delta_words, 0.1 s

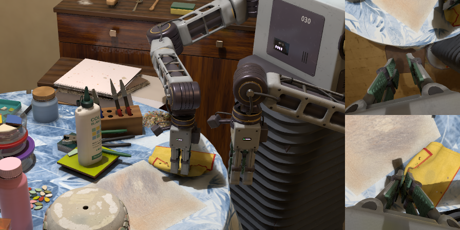R 50 865 1216, -1 100 1, 19 -1 98, 7. L 184 718 993, 1 100 0, 2 0 100, 30. Camera 1659, 2 50 87, 100 -3 0

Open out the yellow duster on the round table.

R down 1 tipaway 0 close 1 L right 0
